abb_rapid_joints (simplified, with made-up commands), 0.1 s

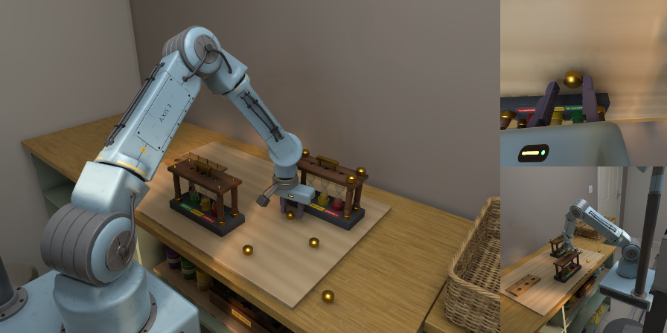R joints -19 49 -30 106 40 38 -64, 587 -15 37, 11 3 -99, -18 98 1, 39. Torso joints 571. Base. Camera -135 -514 614, 67 59 -45, 65 -76 -1
MoveAbsJ [-18.7,49.2,-30.2,105.7,39.8,37.8,-63.9], v10, fine, tool0;
g_MoveTo 38.6;
Set_torso [570.8];
Set_base [0.0,0.0,0.0];

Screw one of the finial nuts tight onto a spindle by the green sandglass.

MoveAbsJ [-18.0,50.0,-29.4,105.5,40.6,36.9,-64.3], v60, fine, tool0;
g_MoveTo 0.0;
Set_base [0.0,-0.2,0.0];
